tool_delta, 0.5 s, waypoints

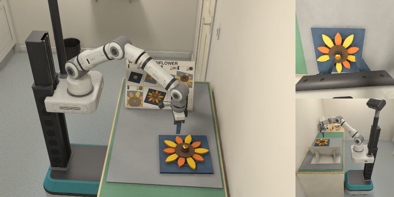R 165 1165 1281, 0 100 1, -10 -1 99, 60. Base. Camera 1339, 1 61 79, 100 -1 0

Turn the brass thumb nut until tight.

done
